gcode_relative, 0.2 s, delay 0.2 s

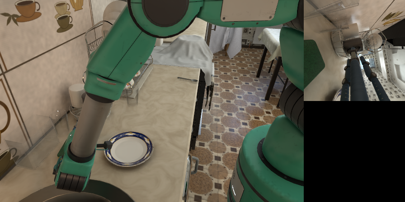R 739 -85 98, 35 -94 -5, 49 14 86, 40. Camera 326 521 607, 21 -82 -53, -97 -24 0

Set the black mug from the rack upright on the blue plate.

G91 G1 X2.7 Y-8.6 Z-1.5 A0.0 B0.0 C-0.5 S40.4
